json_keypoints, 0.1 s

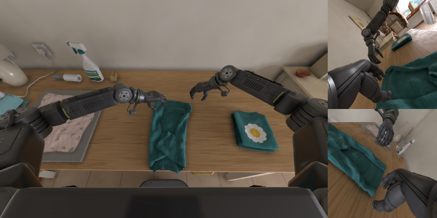R 560 -191 898, 0 1 -100, 26 97 1, 40, tips 13 13 104, 18 66 105, 3 66 105, -10 66 102, -23 68 92. L 488 23 917, 9 -30 -95, -29 90 -32, 36, tips 13 -15 104, 18 -63 106, 3 -64 105, -11 -64 102, -23 -65 92. Base. Head 0 54. Camera 127 0 1403, 58 0 -81, 0 -100 0
{"right": {"points": [559.5, -192.4, 1017.8, 552.0, -219.7, 897.4, 567.3, -162.1, 898.2], "thumb": [12.9, 13.4, 104.4], "index": [17.5, 65.6, 105.2], "middle": [3.2, 65.6, 105.3], "ring": [-10.5, 66.1, 102.2], "little": [-23.3, 67.8, 91.5]}, "left": {"points": [477.0, 59.5, 1031.3, 479.4, 48.4, 908.6, 495.9, -2.1, 926.2], "thumb": [12.5, -14.9, 104.4], "index": [17.6, -63.4, 105.6], "middle": [3.3, -63.6, 105.0], "ring": [-10.9, -64.4, 101.7], "little": [-23.4, -65.4, 91.6]}, "base": [0.0, 0.0, 0.000], "head": [-0.001, 0.950]}

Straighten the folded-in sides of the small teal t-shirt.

{"right": {"points": [568.2, -169.7, 999.0, 562.1, -201.5, 879.6, 573.6, -143.0, 878.3], "thumb": [13.0, 13.2, 104.4], "index": [17.5, 66.0, 105.2], "middle": [3.2, 66.1, 105.3], "ring": [-10.4, 66.2, 102.2], "little": [-23.3, 67.9, 91.5]}, "left": {"points": [469.6, 65.9, 1025.2, 472.1, 49.9, 903.0, 485.4, -0.9, 922.8], "thumb": [12.7, -14.6, 104.4], "index": [17.6, -63.0, 105.6], "middle": [3.3, -63.1, 105.0], "ring": [-10.9, -64.5, 101.7], "little": [-23.4, -65.1, 91.6]}}
